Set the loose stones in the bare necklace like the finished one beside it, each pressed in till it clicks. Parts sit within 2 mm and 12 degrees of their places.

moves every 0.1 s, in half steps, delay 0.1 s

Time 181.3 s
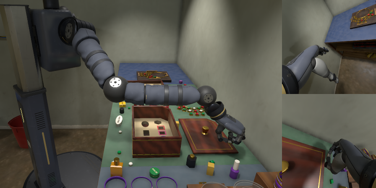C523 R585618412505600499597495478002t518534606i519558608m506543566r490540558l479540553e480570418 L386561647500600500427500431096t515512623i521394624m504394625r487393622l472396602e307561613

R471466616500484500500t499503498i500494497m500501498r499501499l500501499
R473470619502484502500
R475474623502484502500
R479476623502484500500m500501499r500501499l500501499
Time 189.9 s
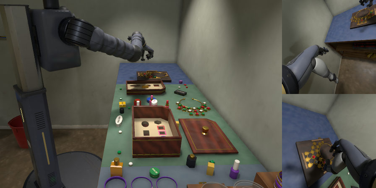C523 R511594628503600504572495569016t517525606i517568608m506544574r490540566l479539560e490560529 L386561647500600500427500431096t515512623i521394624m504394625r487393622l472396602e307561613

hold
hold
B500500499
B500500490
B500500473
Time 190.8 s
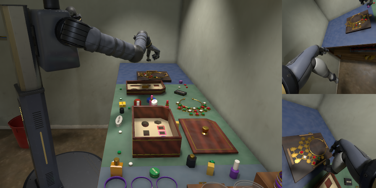C523 R525593612504600503580495560016t517525606i517568608m506544574r490540566l479539560e493560516 L402561646500600500420500440096t515512623i521394624m504394625r487393622l472396602e320561622

R498498500 B500500448
B500500464
L496500502 B500500483
R498500504 B498500492
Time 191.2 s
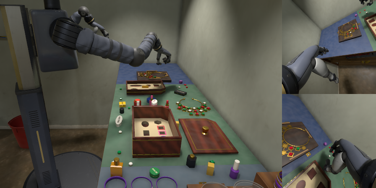C523 R540593589504600503588495547016t517525606i517568608m506544574r490540566l479539560e494560499 L425561641500600500412500453096t515512623i521394624m504394625r487393622l472396602e339561630

B495500487
R496498502 L496500500 B490500473
R500498494 L500498496 B485501459
B481501447
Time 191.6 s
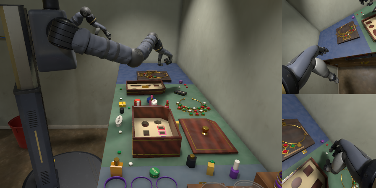C523 R542593582504600503590495543016t517525606i517568608m506544574r490540566l479539560e491560494 L428561639500600500410500457096t515512623i521394624m504394625r487393622l472396602e343561631

B478501439
R498498498 L500500498 B475501433
L500500500 B473502427
B472502422
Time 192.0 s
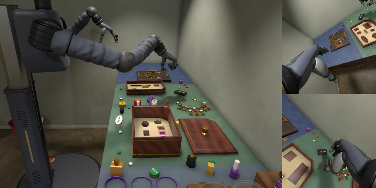C523 R545593549505600502596495527016t517525606i517568608m506544574r490540566l479539560e480560471 L443561625500600500404500473096t515512623i521394624m504394625r487393622l472396602e357561633

R500500496 B472502421
B472502423
B473502425
B474502431
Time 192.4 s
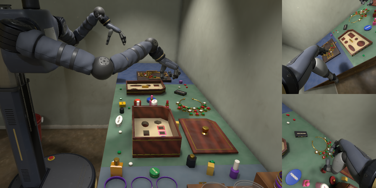C523 R539593506505600501600495504016t517525606i517568608m506544574r490540566l479539560e458560446 L458561604500600500400500496096t515512623i521394624m504394625r487393622l472396602e377561631

B477502439
R500500502 B481501448
B485501458
L502502502 B489501469
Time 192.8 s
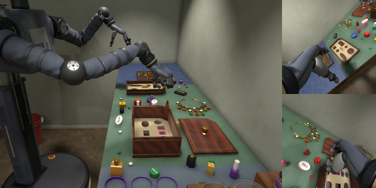C523 R528592473505600500599495485016t517525606i517568608m506544574r490540566l479539560e437560429 L466560585500600500401500515096t515512623i521394624m504394625r487393622l472396602e392561627

R502500502 B493501481
R502500504 L500500502
L500500504
hold
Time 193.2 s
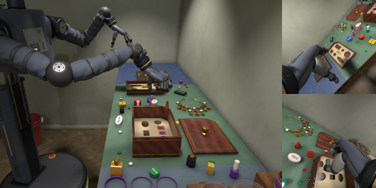C523 R523592463505600500598495479016t517525606i517568608m506544574r490540566l479539560e429560425 L468560578500600500402500521096t515512623i521394624m504394625r487393622l472396602e396561625

hold
hold
B500500500
Lm500503500
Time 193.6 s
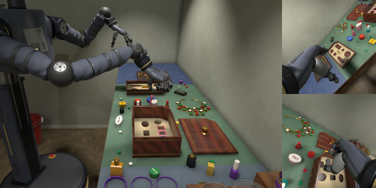C523 R523593464505600500598495479016t517525606i517568608m506544574r490540566l479539560e430560425 L468561579500600500402500521096t515512623i521394624m504394625r487393622l472396602e396561625

Li498500500m500520498r500513502l500503502
Li496500500m500547483r500540494l502524507
Li495500500m502555459r502561468l506556494
Lm502538455r503550450l507560465
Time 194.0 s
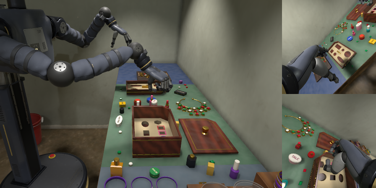C523 R523593464505600500598495479016t517525606i517568608m506544574r490540566l479539560e430560425 L468561579500600500402500521090t515512623i519394624m504419621r487411623l472403606e396561625

Li498500500m502514468r502523457l504536454
Lr501504479l501508468
Lr500500494l500499486
Lt500499500i500502500r500500495l501499494
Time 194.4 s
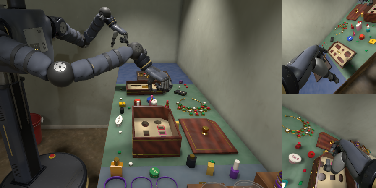C523 R523592464505600500598495479016t517525606i517568608m506544574r490540566l479539560e430560425 L468561579500600500402500521072t515512623i515395624m506456575r490460571l478462565e396561625

L502502494t500490501i500510501
L507506486500502500500t500486501i500513501
L516518475500504498500t500486499i500515494
L520534463500506498500t500488493i500514487
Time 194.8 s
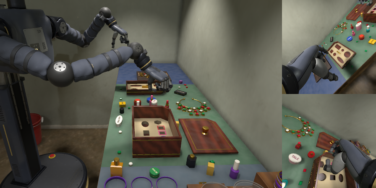C523 R523592464505600500598495479016t517525606i517568608m506544574r490540566l479539560e430560425 L469561578500600500402500522058t515503624i515404625m506456574r490460567l479461559e396560625

L525550449500508498500t500487485i500513484
L529560442500510498500t501490485i501510489
L534570436498512498500t501489489i501510495
L534574434498512498500t501491496i501503500e533502490
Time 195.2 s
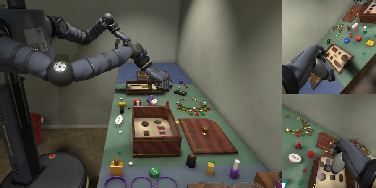C523 R523592464505600500598495479016t517525606i517568608m506544574r490540566l479539560e430560425 L474571568501600500404501527031t516486611i516423609m506456574r490460567l479461559e399557626

L534578434498510498500t500493497i501504498m500500498r500499498l500500499e540538472
L536578432498510496500t500497500i500504500m500501500r500499499l500500501
L534578432498512496500t500499500m500500501l500500501
L532578432498512498500i500502501m500500501
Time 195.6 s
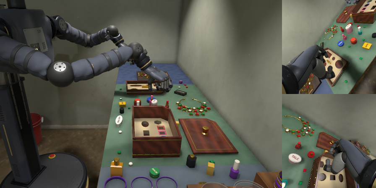C523 R523592464505600500598495479016t517525606i517568608m506544574r490540566l479539560e430560425 L482587554502600500406502535019t517477606i517430607m506456573r490460565l479461559e407563621

L532580434498512498500t500498499i500503499
L534580434498510498500t501490497i502510496m500500497r500500498l500500498
L532580436500510498500t500498500i500499500m500500499r500501500l501500500
L532578438500510496500t500501501m500500501r500500501
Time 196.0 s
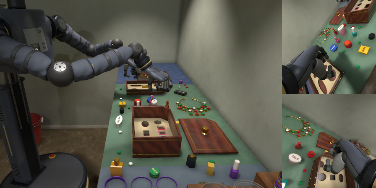C523 R523592464505600500598495479016t517525606i517568608m506544574r490540566l479539560e430560425 L489604540503600498410503543013t517474606i518435606m506457574r490459565l479461559e413577609

L529576442498510496500l500500501
L527572446498510498500
L525562455498508498500
L518550465500506498500
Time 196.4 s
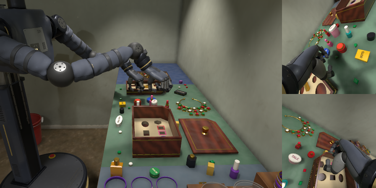C523 R523592464505600500598495479016t517525606i517568608m506544574r490540566l479539560e430560425 L495621527504600498413504550016t517474606i517431608m506457574r490460566l479461560e417586597

L511532477
L505518488
L502508496
hold
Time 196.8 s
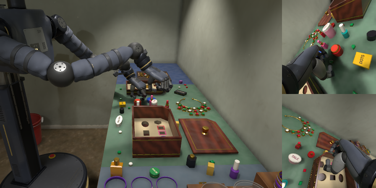C523 R523593464505600500598495479016t517525606i517568608m506544574r490540566l479539560e430560425 L498628522504600498415505552016t517475607i517431608m506457575r490460566l478461560e418589591

L500500500
hold
hold
L504512498498500500500t500498500i500502500
L508524494t501495500i501505500
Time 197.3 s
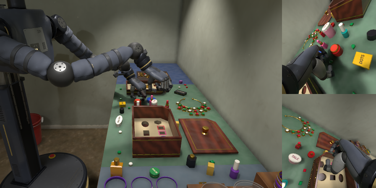C523 R523593464505600500598495479016t517525606i517568608m506544574r490540566l479539560e430560425 L498629522505600498415505552016t517474607i517431608m506457575r490460566l478461560e418589591

L506522494
L502510498i500505500
L500506502i500505500
Lt500499500i500505500
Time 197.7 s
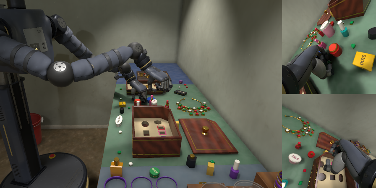C523 R523592464505600500598495479016t517525606i517568608m506544574r490540566l479539560e430560425 L499632521505600497415505552008t517470606i518437608m506457574r490460566l478461560e418590590

Lt500498501i501505500
Lt500497501i501505500
Lt500496501i501505500
Lt500501500i500501499
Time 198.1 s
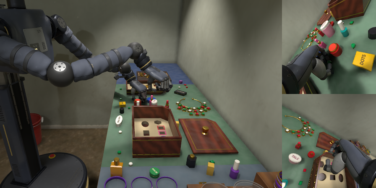C523 R523592464505600500598495479016t517525606i517568608m506544574r490540566l479539560e430560425 L499632521505600497415506552004t517468606i519442608m506457574r490460566l478461560e418590590

L500504502t500498499i500502498m500500499r500500499l500500499
L500496504t501496498i501504497m500500497r500500497l501500497
L500482508500496500500
L500462526500484500500i501505498m500500497r500500497l501499497
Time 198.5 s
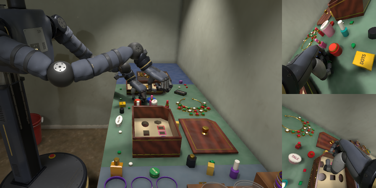C523 R523593464505600500598495479016t517525606i517568608m506544574r490540566l479539560e430560425 L499632521504600497415505552002t518467606i519443607m506456573r490460564l479461558e418590590

L501448548500470500500t500498499i500504499m500500497r500500497
L502450576500454500500t500499499i500503499m500500497r500500497l500500498
L500456598500442500500m500500497r500499498l500500498
L500466608500434500500
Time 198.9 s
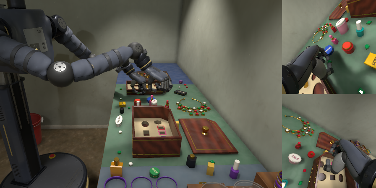C523 R523592464505600500598495479016t517525606i517568608m506544574r490540566l479539560e430560425 L499622534505600498404505528002t518466606i519443608m506456569r490460561l479460555e416589594

L501474610502432500500i501504498m500500498r500499499
L502484608502432500500t500498499m500499498r500499498l500499499
L501486610502434500500t500497499i501505498m500499498
L501490610500434500500m500499498r500499498l500499498
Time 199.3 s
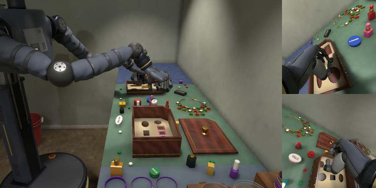C523 R523592464505600500598495479016t517525606i517568608m506544574r490540566l479539560e430560425 L500617557506600500402506479002t518466606i519443608m506456566r490458559l478459554e410588599

L501494610500432502500t500497498m500500498r500499498
L501496610502432502500i500505497m500500498
L501498610502432500500r499499498l500500499
L501500610502432500500e514496497
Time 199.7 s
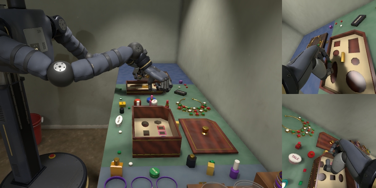C523 R523592464505600500598495479016t517525606i517568608m506544574r490540566l479539560e430560425 L500615581505600503424505436002t518466606i518443608m506455564r490457557l478459552e409589600

L502502608502432502500e522492495
L501502610502432502500
L502506608500432500500
L502508608500434500500
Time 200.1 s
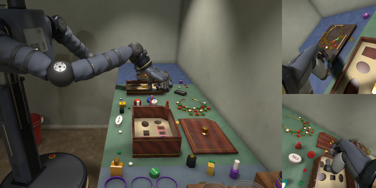C523 R523592464505600500598495479016t517525606i517568608m506544574r490540566l479539560e430560425 L500616604502600505464505407002t518466606i518443608m506455563r490457556l478459551e413588598

L504510608502434500500
L503512610502434502500
L504516608500434500500
L502518594500442500500
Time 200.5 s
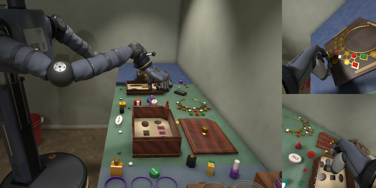C523 R523592464505600500598495479016t517525606i517568608m506544574r490540566l479539560e430560425 L501618628499600505512505401002t518466606i518443608m506455563r490457556l478459551e422584595

L502520576502454500500
L499520552502468500500
L500520530502480500500
L501518512
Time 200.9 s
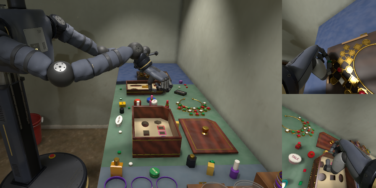C523 R523593464505600500598495479016t517525606i517568608m506544574r490540566l479539560e430560425 L500622642498600505542505409002t518466606i518443608m506455563r490457556l478459551e434574592

L502516502t499498499i501504498
L500512500500500500500t499499499i501503498m500500501r500501501l501500501
L500506500m500500502r500501502l501501502
L500502500m500501503r500501503
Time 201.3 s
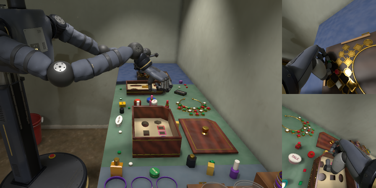C523 R523593464505600500598495479016t517525606i517568608m506544574r490540566l479539560e430560425 L501625643498600505544505410002t517466606i519443608m506455564r490458557l478459552e436572591

Li500503499m500501503l500501502
hold
hold
L500500500t500500499i500502499
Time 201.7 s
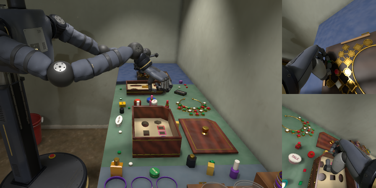C523 R523593464505600500598495479016t517525606i517568608m506544574r490540566l479539560e430560425 L501625643498600505544505410002t517466606i518443608m506456567r490458559l478460554e436572591

L502498500t501500500i501500500m500500499l500500499
Lt500501500i500498500
L502496498t500503500i500497500
L502490498t500505501i500496499
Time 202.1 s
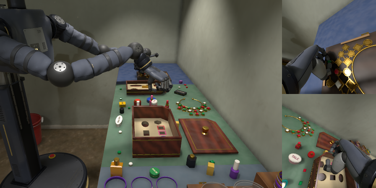C523 R523593464505600500598495479016t517525606i517568608m506544574r490540566l479539560e430560425 L501625643498600505544505410004t518467606i519441608m506456566r490458559l478460553e437572591

L502482500t500504500i500496499m500500501l501500501
L502486500t500501500i499496500m500500504r500501503l501500503
Lm500500506r500501505
Lm500500506l500500503
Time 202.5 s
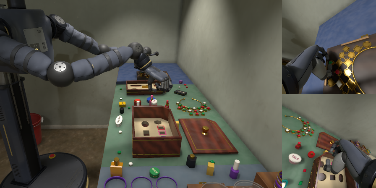C523 R523592464505600500598495479016t517525606i517568608m506544574r490540566l479539560e430560425 L502623643498600505544505410010t517471606i518436608m506457569r490459561l478460555e437571591

Lr500501503
Lt500496500i500504500m500500502r500501503l501501503
Lt500495500i501505500r500500502
Li501505500
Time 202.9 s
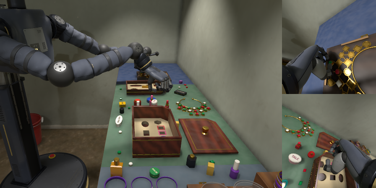C523 R523593464505600500598495479016t517525606i517568608m506544574r490540566l479539560e430560425 L502623643498600505544505410007t517469606i518437608m506457574r490460566l479461558e437571591

Li501505500l500500501
Lt500499500i500505500
Lt500498500i500505500
L500500500t500497500i500505500
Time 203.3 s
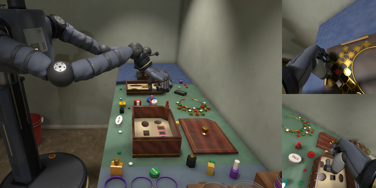C523 R523593464505600500598495479016t517525606i517568608m506544574r490540566l479539560e430560425 L502623643498600505543505410000t518466606i519444608m506457574r490460566l479461560e437571591

L500502500t500497500i501505500
L500502500t500497500
L500506500t500497500
L500512500t500496500
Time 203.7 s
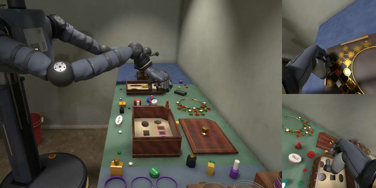C523 R523593464505600500598495479016t517525606i517568608m506544574r490540566l479539560e430560425 L502623643498600505543505410000t518462607i519449608m507457574r490460566l478461560e437571591

L498514500t500495500
L498518500
L498524500t500498499i500503499
L498526502t501495496i501507496m500500498r500500497l500500498
